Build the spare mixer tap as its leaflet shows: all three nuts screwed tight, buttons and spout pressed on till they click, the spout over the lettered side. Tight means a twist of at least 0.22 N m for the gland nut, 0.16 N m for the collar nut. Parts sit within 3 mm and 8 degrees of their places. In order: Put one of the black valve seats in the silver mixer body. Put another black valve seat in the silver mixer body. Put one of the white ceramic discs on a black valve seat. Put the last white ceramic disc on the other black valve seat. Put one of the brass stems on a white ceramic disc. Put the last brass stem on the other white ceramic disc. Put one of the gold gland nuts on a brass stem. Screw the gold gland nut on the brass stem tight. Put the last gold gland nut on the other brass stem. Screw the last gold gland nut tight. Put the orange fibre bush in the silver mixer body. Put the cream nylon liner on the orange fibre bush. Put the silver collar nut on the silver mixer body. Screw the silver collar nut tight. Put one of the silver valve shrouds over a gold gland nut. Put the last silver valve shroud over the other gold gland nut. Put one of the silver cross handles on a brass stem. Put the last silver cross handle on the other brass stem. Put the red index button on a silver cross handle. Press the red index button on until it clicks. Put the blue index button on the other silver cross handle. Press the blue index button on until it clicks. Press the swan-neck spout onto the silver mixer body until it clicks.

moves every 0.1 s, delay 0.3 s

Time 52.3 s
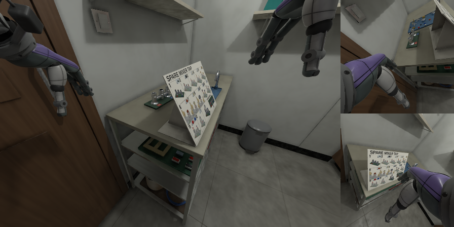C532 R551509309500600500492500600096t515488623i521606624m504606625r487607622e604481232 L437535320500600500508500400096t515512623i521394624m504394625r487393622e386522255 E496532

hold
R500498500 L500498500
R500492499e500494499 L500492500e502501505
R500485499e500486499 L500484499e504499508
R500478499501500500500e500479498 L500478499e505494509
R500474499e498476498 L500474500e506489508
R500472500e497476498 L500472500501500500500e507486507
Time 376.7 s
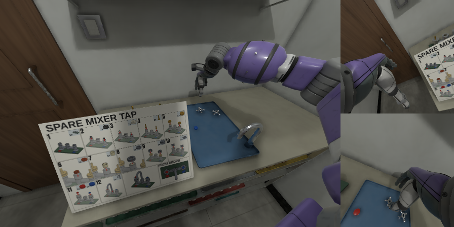C541 R538578384500600500500500600054t515512625i524582626m506580625r490540566e593530307 L401543272500600500541500409096t515512623i521394624m504394625r487393622e381532191 E476541

Rm501496484
Rm500498493
Rt500499500m500500495
Rt500502501m500501496
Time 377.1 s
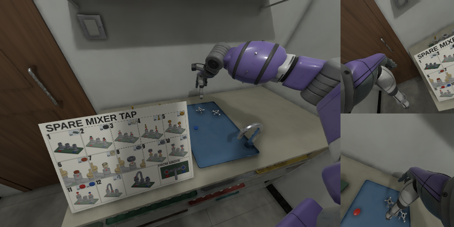C541 R538578384500600500500500600069t515490624i517604625m506544584r490540566e593530307 L401543272500600500541500409096t515512623i521394624m504394625r487393622e381532191 E476541

R502505501500496500500t500512502i500494502
R504514504500489500500t500514501i500489502
R506521506500483500500t500511500i500488501
R507523506500480500500t500507497i500489497
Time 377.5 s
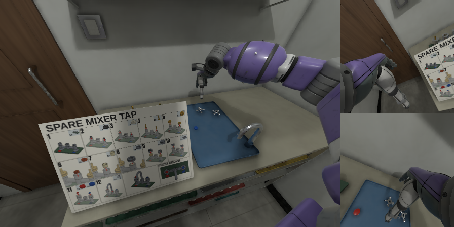C541 R538578384500600500500500600071t515488623i515606624m506543575r490540566e593530307 L401543272500600500541500409096t515512623i521394624m504394625r487393622e381532191 E476541

R507522506500480500500t500509491i500490491
R507521506500480500500t501512483i501488483
R506520506500480501500i501490486
R506519505500480501500t500509491i501491492
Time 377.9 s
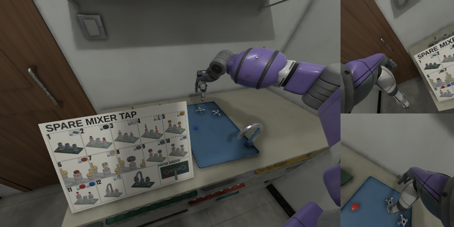C541 R540585386501600500479500598048t515504624i515590625m506544574r490540566e595532305 L401543272500600500541500409096t515512623i521394624m504394625r487393622e381532191 E476541

R506518505501480500500t499502499i499501500
R505518504501479500500t500505498i500497498m500500498r500500499
R505516504500480500500t501504499i501496499m501500500r500500501
R505516504500479500500t501504499i501497499m500500501r500500501
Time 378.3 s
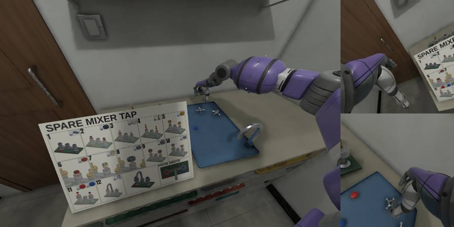C541 R543593389500600499452501588028t516517607i516576608m506544574r490540566e594536305 L401543272500600500541500409096t515512623i521394624m504394625r487393622e381532191 E476541

R506520505500483500500i500497500m500500501
R507527506500488500500t500499500r500500499
R507529506500493499500t500499500r500500499
R505526505501496499500e487511506
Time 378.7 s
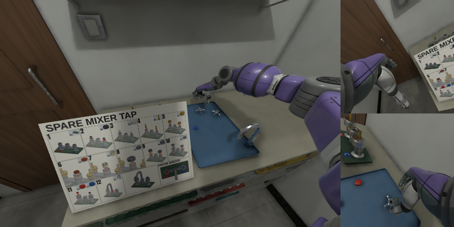C541 R545600390500600500429500571021t517522606i517572607m507544574r490540566e591540308 L401543272500600500541500409096t515512623i521394624m504394625r487393622e381532191 E476541

R503517503501498500500t500503499i500497499m500500498r500500499e492506504
R501508501500499500500t500501500i500499500m500500499r500500501
Rt500503500i500497500m500500499r500500499
Rt500500501i500502501m500500501r500500501
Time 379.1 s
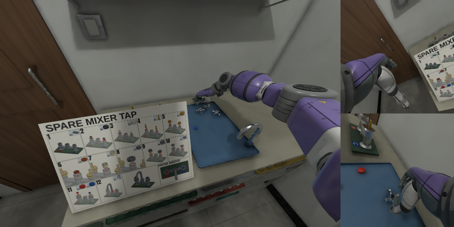C541 R548612393500600500421500561020t517522606i517570607m506544574r490540565e584547311 L401543272500600500541500409096t515512623i521394624m504394625r487393622e381532191 E476541

hold
hold
hold
R501507501
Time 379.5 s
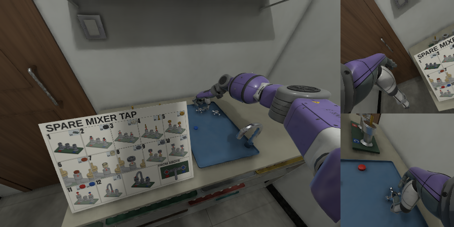C541 R548613393500600500420500560018t517524606i517569607m506544574r490540566e584547311 L401543272500600500541500409096t515512623i521394624m504394625r487393622e381532191 E476541

R502513501
R502517500
R501514500
R500511500
R500507501
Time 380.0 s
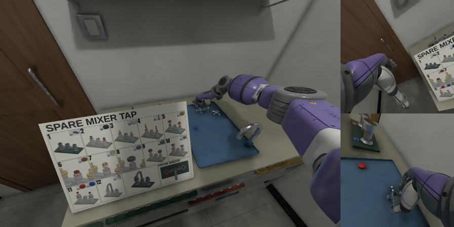C541 R548617393500600500420500560019t517523607i517571608m506544574r490540566e582549312 L401543272500600500541500409096t515512623i521394624m504394625r487393622e381532191 E476541

R500504500
hold
hold
Rt500503500i500497500
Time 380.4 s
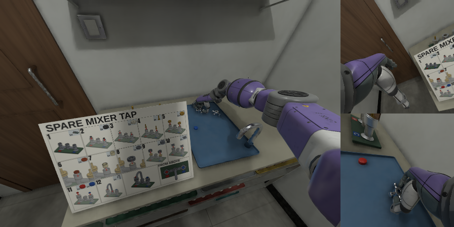C541 R549621393500600500420500560019t517523607i517571608m506544574r490540566e581551312 L401543272500600500541500409096t515512623i521394624m504394625r487393622e381532191 E476541

Rt500505500i500495500
Rt501505500
Ri501495500
Ri501495500
Rt500497500i500499500
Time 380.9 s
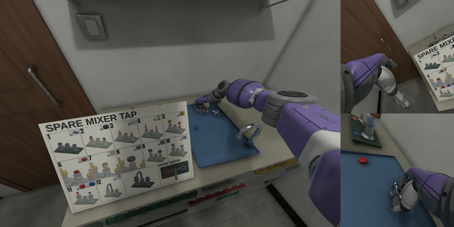C541 R549621393500600500420500561015t517526607i517568608m506544574r490540566e581551312 L401543272500600500541500409096t515512623i521394624m504394625r487393622e381532191 E476541

Rt500500499i500498499m500500499r500500499
Rt500503498i501497498m500500497r500500497
Ri501496498
Rt500505498i501495498m500500497r500500497
R500500500t500504499m500500497r500500497
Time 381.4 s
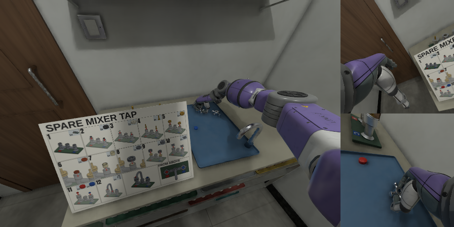C541 R549621393500600500420500561012t517527607i518564608m506544573r490540566e581551312 L401543272500600500541500409096t515512623i521394624m504394625r487393622e381532191 E476541

Ri500495498m500500497
Rm500500497r500500497
Rm500500497
Rm500500497r500501497e500495502
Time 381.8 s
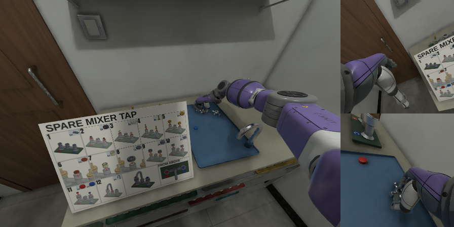C541 R549621393500600500420500561010t518529606i518563607m506544570r490540562e581551312 L401543272500600500541500409096t515512623i521394624m504394625r487393622e381532191 E476541

Re499491503
Rm500501497r500501498e498489503
Re497489503
Re497489504
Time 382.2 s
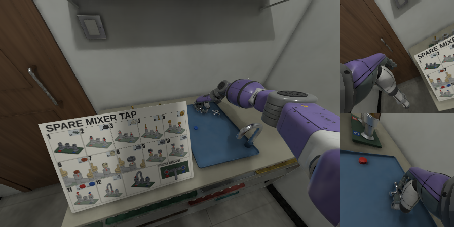C541 R548621393500600500420500561010t518529606i518563608m506544566r490541559e581551312 L401543272500600500541500409096t515512623i521394624m504394625r487393622e381532191 E476541

Rr500501499e497490504
Re496490504
Re495491504
Re494491504
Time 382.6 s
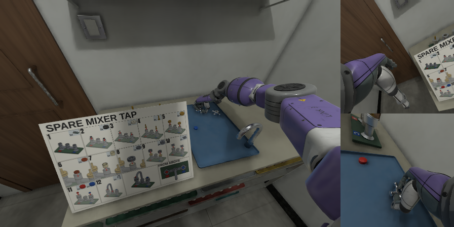C541 R549621393500600500420500561010t518529606i518564608m506545563r490542557e580546313 L401543272500600500541500409096t515512623i521394624m504394625r487393622e381532191 E476541

Re495492503
hold
hold
hold
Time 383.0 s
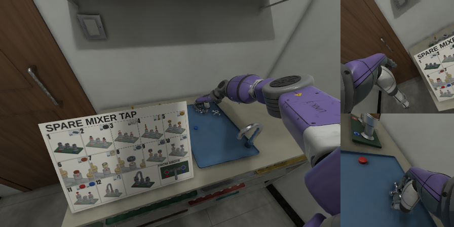C541 R549621393500600500420500561010t518529606i518564608m506545563r490542556e578542315 L401542272500600500541500409096t515512623i521394624m504394625r487393622e381532191 E476541

R500496500
R499490500
R493479498
R485470496e512481495
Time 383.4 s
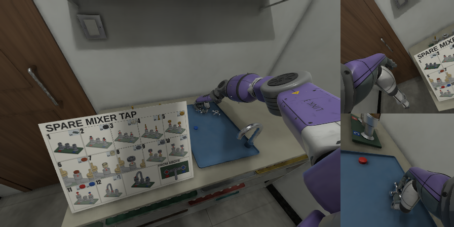C541 R549621393500600500420500561010t518529606i518564608m506545563r490542556e577541315 L401543272500600500541500409096t515512623i521394624m504394625r487393622e381532191 E476541

R473463493e513480494
R463462490e509481496
R456464488500499500500e504482497
R453466488e497481500
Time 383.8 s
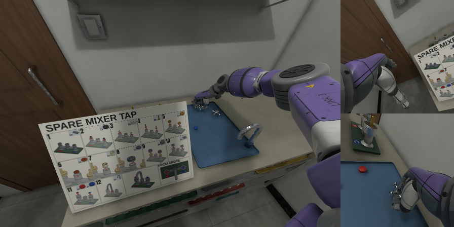C541 R544612392501600500420500561010t518529607i518564608m506545563r490542556e580536314 L401543272500600500541500409096t515512623i521394624m504394625r487393622e381532191 E476541

R452468487e492480502
R451470487e488483504
R452473487e484482505
R449474486500499501500
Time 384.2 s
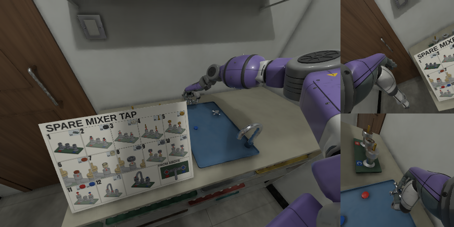C541 R524596387501600500420500560010t518529607i518564608m506545563r490542556e581526313 L401543272500600500541500409096t515512623i521394624m504394625r487393622e381532191 E476541

R448476486e478486506
R447480485e475488507
R447484485
R445487486
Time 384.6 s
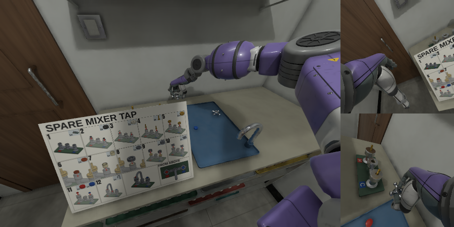C541 R506586382500600500420500559010t518529607i518564608m506545563r490542556e576520315 L401543272500600500541500409096t515512623i521394624m504394625r487393622e381532191 E476541

R444491485500499500500
R444494485e457490505
R444497485
R444500485
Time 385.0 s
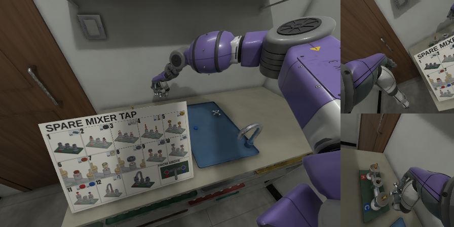C541 R484580376500600500419500559010t518529607i518564608m506545563r490542556e564516318 L401543272500600500541500409096t515512623i521394624m504394625r487393622e381532191 E476541

R447507485
R452511487e456505499
R469515492e470505498
R486516496
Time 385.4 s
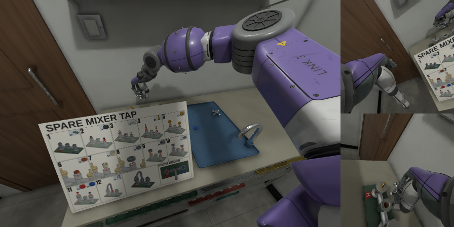C541 R461579369500600500419500559010t518529607i518564608m506545563r490542556e546513320 L401543272500600500541500409096t515512623i521394624m504394625r487393622e381532191 E476541

R498512500
R500505500
hold
hold
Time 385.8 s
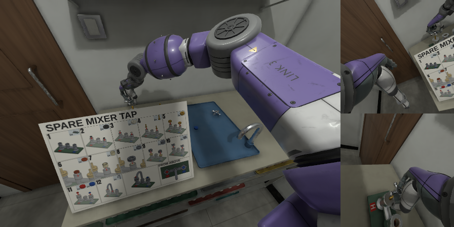C541 R450585366500600500419500559010t518529607i518564608m506545563r490542556e533515319 L401542272500600500541500409096t515512623i521394624m504394625r487393622e381532191 E476541

R500500500
hold
hold
hold
R502503503
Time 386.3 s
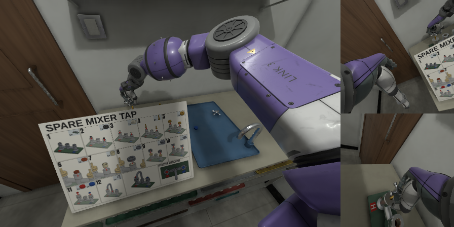C541 R450586366500600500419500559010t518529607i518564608m506545563r490542556e533516319 L401542272500600500541500409096t515512623i521394624m504394625r487393622e381532191 E476541

R503505506
R503506506
R501504503
R500503500
hold
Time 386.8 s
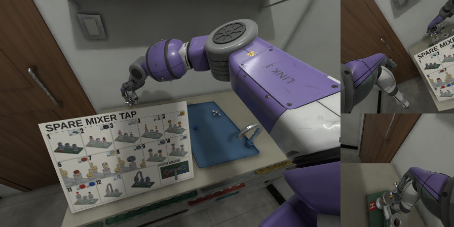C541 R451587368500600500419500559010t518529607i518564608m506545563r490542556e533517319 L401542272500600500541500409096t515512623i521394624m504394625r487393622e381532191 E476541

hold
R500500500
hold
R500500500
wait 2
